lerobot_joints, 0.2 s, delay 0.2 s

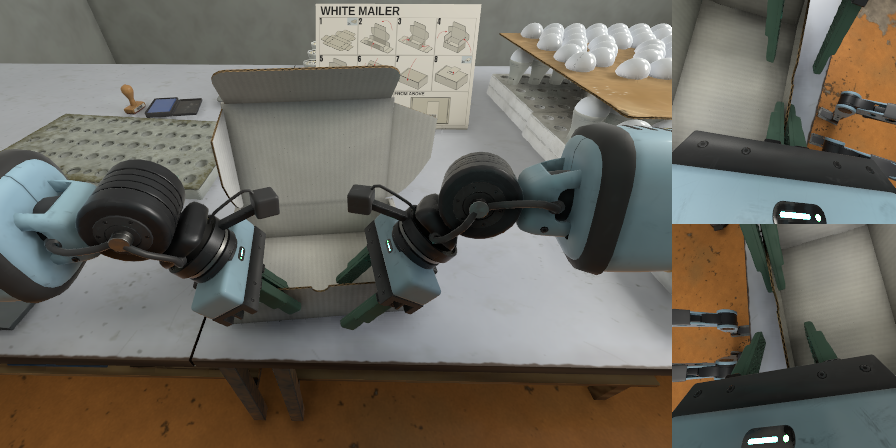R joints 137 29 -105 108 -66 46 -33, 467 15 797, -10 57 -82, 98 19 1, 55. L joints 118 52 -83 126 -91 58 -6, 454 92 798, 11 -56 -82, -98 -19 0, 3. Torso joints 247. Base. Head 6 44. Camera 243 9 1150, 72 8 -69, 10 -99 0
{"right_j1.pos": 137.1, "right_j2.pos": 29.3, "right_j3.pos": -105.3, "right_j4.pos": 108.2, "right_j5.pos": -66.1, "right_j6.pos": 46.2, "right_j7.pos": -32.9, "right_grip.pos": 50, "left_j1.pos": 118.3, "left_j2.pos": 52.0, "left_j3.pos": -83.3, "left_j4.pos": 126.5, "left_j5.pos": -91.1, "left_j6.pos": 58.2, "left_j7.pos": -5.6, "left_grip.pos": 3, "t1.pos": 246.7, "forward.pos": 0.0, "left.pos": 0.0, "turn_left.pos": 0.0, "pan.pos": 6.0, "tilt.pos": 44.0}

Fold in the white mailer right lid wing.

{"right_j1.pos": 137.8, "right_j2.pos": 30.9, "right_j3.pos": -104.2, "right_j4.pos": 108.7, "right_j5.pos": -64.9, "right_j6.pos": 47.8, "right_j7.pos": -33.7, "right_grip.pos": 50, "left_j1.pos": 118.4, "left_j2.pos": 51.9, "left_j3.pos": -83.3, "left_j4.pos": 126.5, "left_j5.pos": -91.1, "left_j6.pos": 58.3, "left_j7.pos": -5.5, "left_grip.pos": 0, "t1.pos": 246.7, "forward.pos": 0.0, "left.pos": 0.0, "turn_left.pos": 0.0, "pan.pos": 6.0, "tilt.pos": 44.0}
